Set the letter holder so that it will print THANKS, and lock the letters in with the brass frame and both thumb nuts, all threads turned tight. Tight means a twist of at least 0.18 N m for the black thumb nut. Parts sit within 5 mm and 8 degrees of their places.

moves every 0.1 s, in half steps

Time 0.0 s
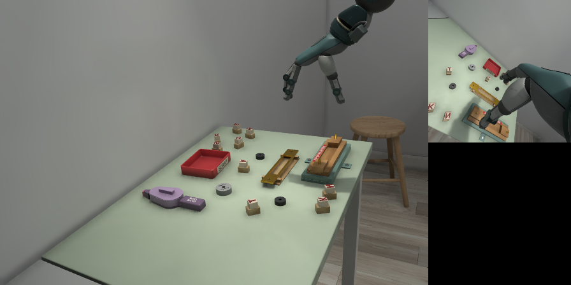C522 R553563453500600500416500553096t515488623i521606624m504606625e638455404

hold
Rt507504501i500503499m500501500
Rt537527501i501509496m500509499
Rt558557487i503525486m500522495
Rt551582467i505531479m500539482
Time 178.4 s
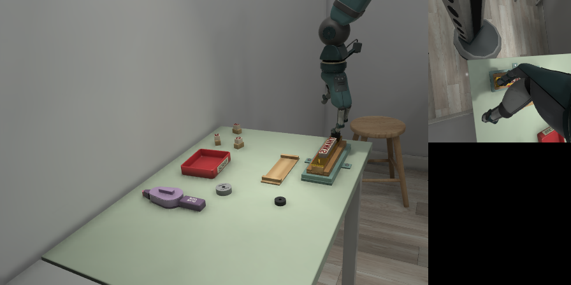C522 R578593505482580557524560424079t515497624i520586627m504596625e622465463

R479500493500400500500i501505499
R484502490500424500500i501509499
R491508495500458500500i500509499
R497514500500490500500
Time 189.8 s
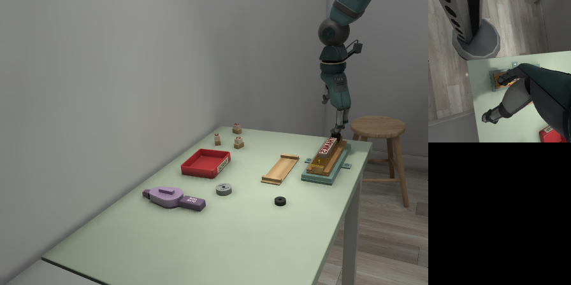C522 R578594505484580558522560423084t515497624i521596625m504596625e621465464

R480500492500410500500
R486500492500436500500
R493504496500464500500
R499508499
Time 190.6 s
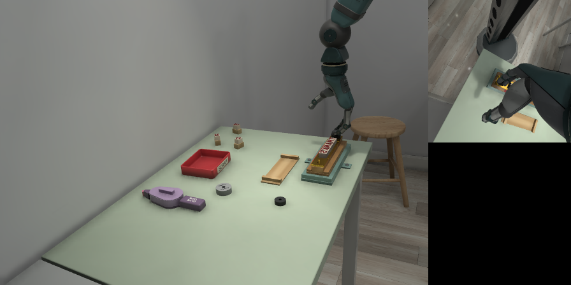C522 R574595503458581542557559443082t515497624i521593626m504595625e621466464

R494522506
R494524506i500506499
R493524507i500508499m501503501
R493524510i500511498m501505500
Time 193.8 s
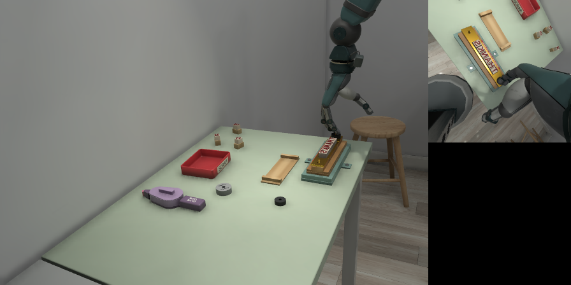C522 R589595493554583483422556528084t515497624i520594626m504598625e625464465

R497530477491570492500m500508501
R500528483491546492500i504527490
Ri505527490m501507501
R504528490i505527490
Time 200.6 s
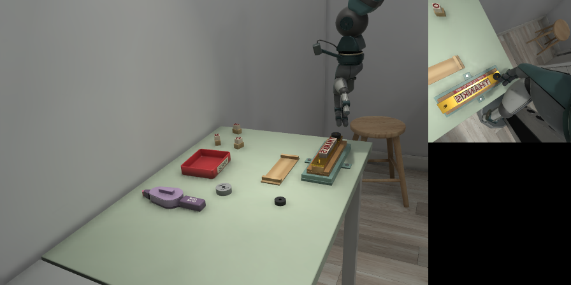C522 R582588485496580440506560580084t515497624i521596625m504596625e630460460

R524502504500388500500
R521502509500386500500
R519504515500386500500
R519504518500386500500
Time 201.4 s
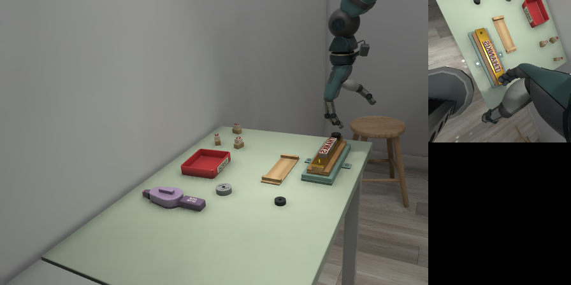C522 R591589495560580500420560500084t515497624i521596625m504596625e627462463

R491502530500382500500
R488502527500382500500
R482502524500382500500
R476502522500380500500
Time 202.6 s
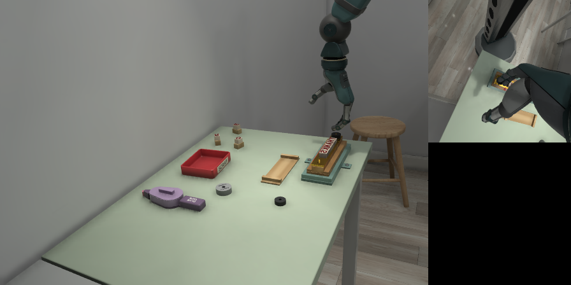C522 R574592503459580544555560442084t515497624i521596625m504596625e623464462

R500516500
R501512501
R500510500
R499512501
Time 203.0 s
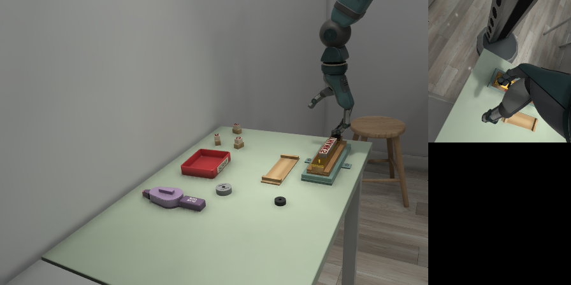C522 R574594503458580543556560443084t515497624i521595625m504596625e621465463

R497514503
R496518504
R494522506
R493524507i500504500m500502500
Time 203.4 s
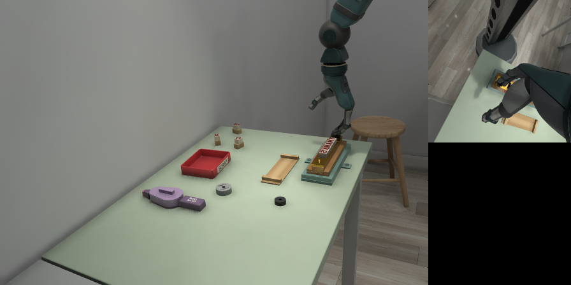C522 R574595503459581542557558442080t515497624i521591626m504593625e620466464

R492526509i500506500m500504500
Ri500508499
Ri500510499m500506500
R490524510504506507500i500512498m500507500
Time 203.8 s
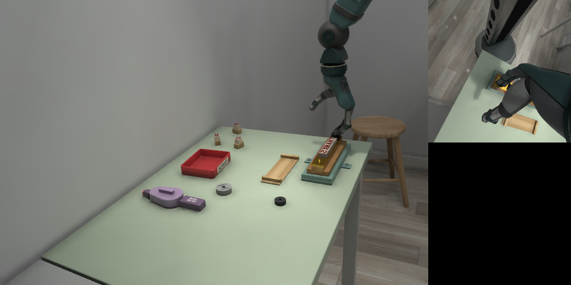C522 R575595503460582541558557442079t515497624i521590626m504592625e620466464

R497524514504532507500i500513498m500508500
R506524517506558506500i500514498
R512524517506574506500i501515498m500508500
R516524515506578506500i501517497m500509501
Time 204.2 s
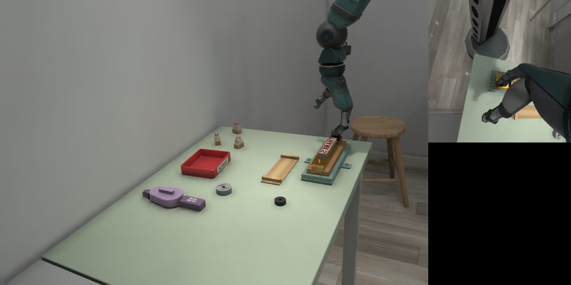C522 R577595504477582553535558426079t515497624i520589626m503594624e620467465

R519524512506578506500i502518497
R521526509504578504500i502520496
R524526507504580504500i502521496m501507503
R526526505503578503500i503521495
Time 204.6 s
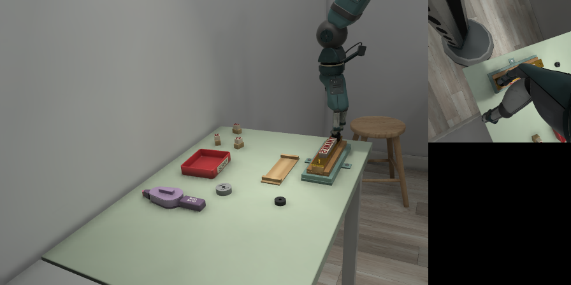C522 R581595505509580559491560420081t515497624i520590627m503597623e620467465

R527528501503580503500i503523494m502506504
R527528498501580501500i503523493
R527530495501580501500i503523493m502504505
R527530492500578500500m502503505
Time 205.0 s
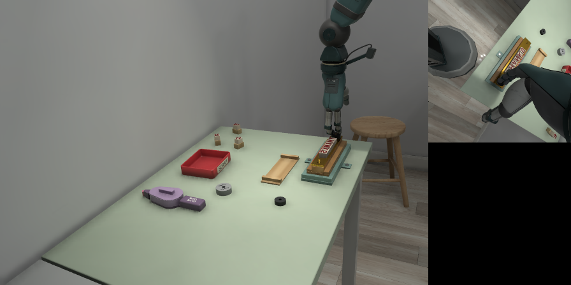C522 R586595503537580547449560438084t515497624i521594625m504598624e621466465

R524530490499578499500i502522494m502504504
R524530487497578497500
R522532483496580496500i501522494m501504503
R521532481496580496500
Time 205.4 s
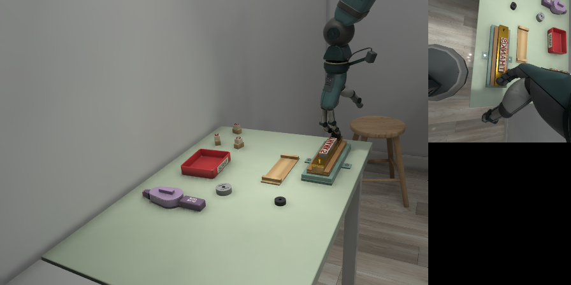C522 R588594499555581522423559475084t515497624i523595626m505598625e623465465

R518532478494578494500i500522493
R516532477493578493500i499522493
R511532477493576493500m500504502
R508530474491576492500
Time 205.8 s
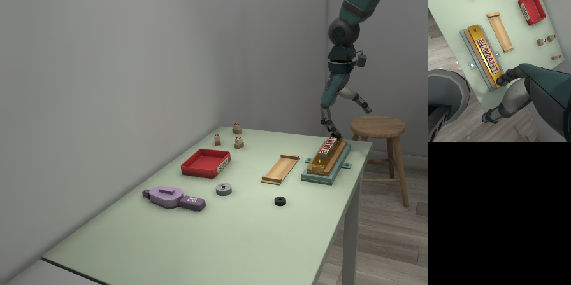C522 R589595495556582495418556513083t515497624i522594626m505596626e624464465

R505530474491576492500i499523492m500505501
R504530476490572490500
R507530479490546490500
Ri500521493m502503501
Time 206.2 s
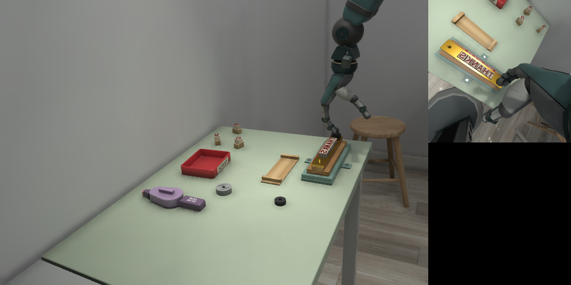C522 R587595490543584467434555551085t515497624i521597624m503596626e625463464

hold
R510530490490502487500i500520494
Rm502504501
hold
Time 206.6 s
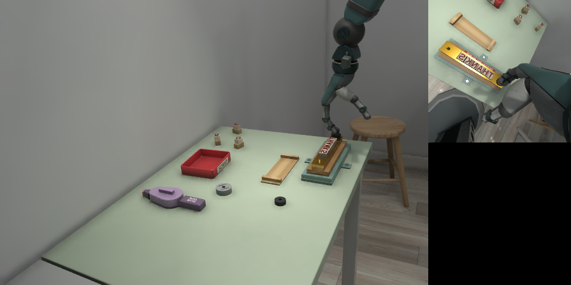C522 R587595490542584466434554552085t515497624i521597624m503596626e625463464

R508530489490504487500i501519494m503504500
R503530486490528487500i501519495
R497530480488556489500i501518495
R492530479488570489500
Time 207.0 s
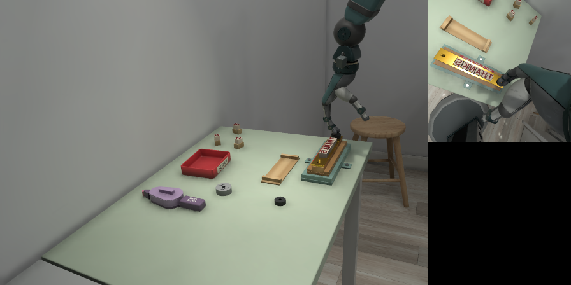C522 R585595489534584458445555563084t515497624i521595626m505597626e625463464

R488530480488572489500
R487530482488572489500
R486530483490574490500m501503501
R484530488490574490500i502522493
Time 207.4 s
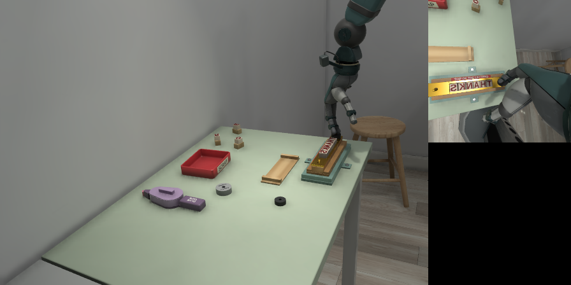C522 R581595487507582444483557581083t515497624i520594626m505596625e625463463

R483530492490572490500
R481528493491572492500
R482528496493574493500i503525493
R482528499493574493500i503526492m500506501
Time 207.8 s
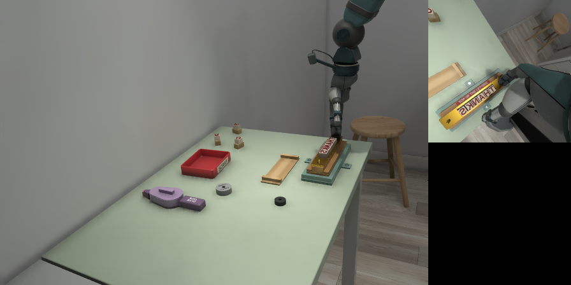C522 R576595487478580445524559577081t515497624i520592626m505594625e624463463

R483528503494574494500i504527492m500507501
R482528507496574496500i504528491m499507501
R482528510497574497500i504530490
R485528513497574497500i504531490m499508501
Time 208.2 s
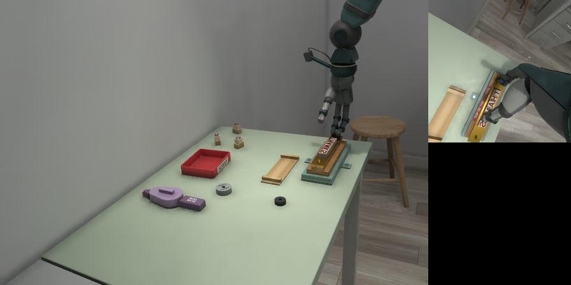C522 R573595490454580461560560553080t515497624i520590626m505593625e623464463

R486528514497574497500i505532490m499509501
R489528517499574499500i505532490m499510501
R490528519500574500500i505533489
R495528520501576501500i505533489m500510501
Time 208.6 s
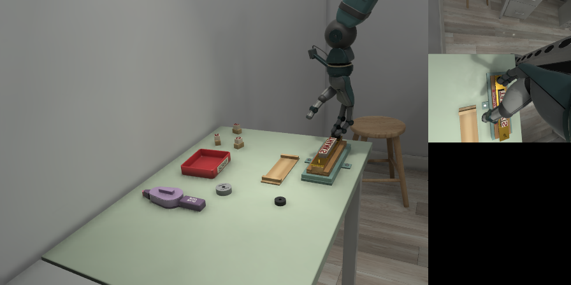C522 R571595494442580488579560514081t515497624i521592626m503595625e622465463

R498528523501576501500
R500528523503576503500i505533488
R502530521503570503500m502509501
R502530516503546503500i505532488
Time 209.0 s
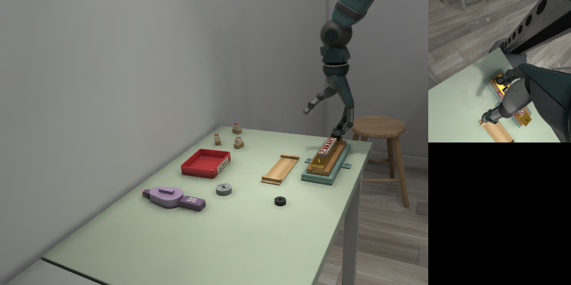C522 R571595499445581519576558473083t515497624i521594625m502597625e621465463

Ri504532488m503508501
Ri504530489
R499532507504500507500i503528489m504507501
R500532506
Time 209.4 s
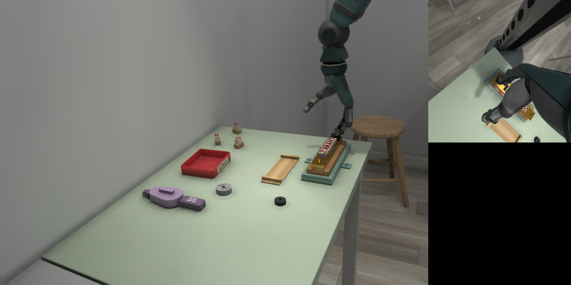C522 R571594500448582523575557466086t515497624i522598625m502598626e620466463

Ri503527489m505505500
hold
R500522506504500507500m506505500
R500508506i502527490
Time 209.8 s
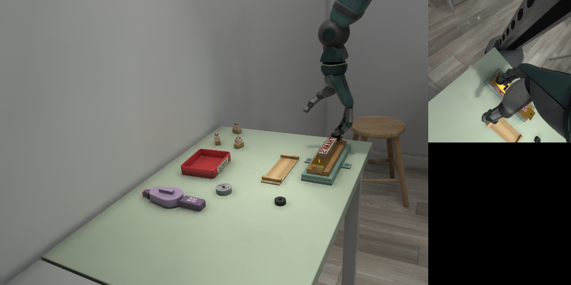C522 R571594500447582524574558466087t515497624i522599625m503599625e621466463

R503488506i502526490
R509470503i502522491m503501500
R514466497i500500499m498496500
R520472491503502503500i498480508m497494500
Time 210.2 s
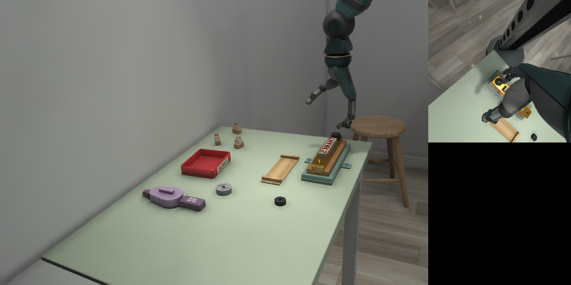C522 R573588500446580525573560467096t515497624i523618618m507600626e625462461

R524488490i498476509m497495500
R522496491500502500500i498482505
R515500493i499491502
hold
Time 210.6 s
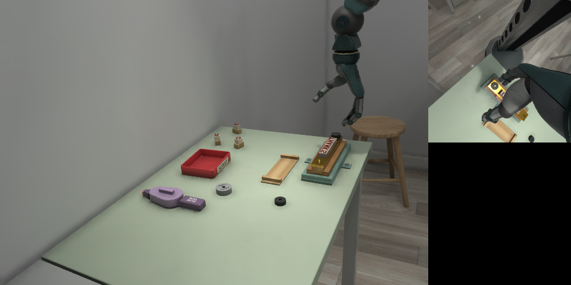C522 R577587498446580526572560466084t515497624i521596625m505596626e629460459

hold
hold
hold
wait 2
R494502497501490501500t500513500i500488500m500489500
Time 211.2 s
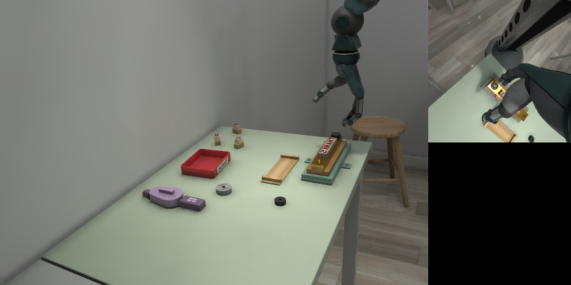C522 R577587498446580525572560466083t515497624i521596625m505596626e629460458

R487504493503478503500
R474506484507454507500t500512500i500489500m500488500
R460510475510428510500t500511500i500488500m500488500
R450512469514412511500t500502500i500498500m500499500
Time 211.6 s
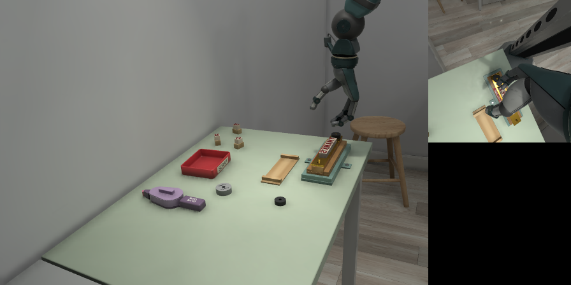C522 R572588495436576510576564492056t515511624i521582626m505582626e628460458

R445512462517406511500t501508499i500495499m500498499
R444510460520406511500t500503500i500496500m499495500
R443510456521404509500t500504500m500495500
R441510452523402508500m500495500
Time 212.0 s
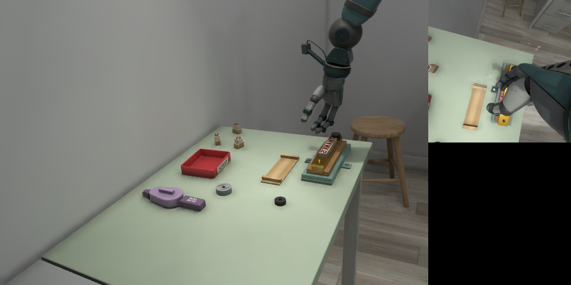C522 R559591484438573471552566555044t515517624i521575625m504577625e623462456

R442510447526404508500t500506499i500496499m500499499
R444508443528402508500t500501500i501500500m500499500
R444506438531402508500t500504500i500497500m500498500
R443506435534402508500t500498501i500502501m500499501
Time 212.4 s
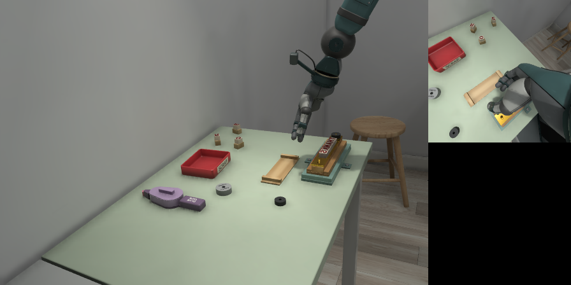C522 R548593471463579451496551586039t515520624i521573625m504575625e618464453

R445506430535402506500i500501500
R449506423537402508500i500502500m500501500
R450506419540402508500
R456506413541404509500
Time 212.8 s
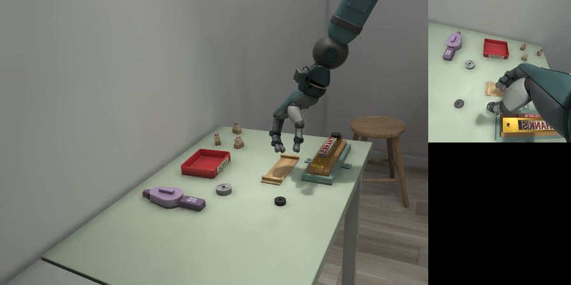C522 R539595457492591460436527572042t515519625i521575625m504575625e612467448

R459506410543404510500
R464506407545404510500
R470508407547408512500
R477510420538426512500
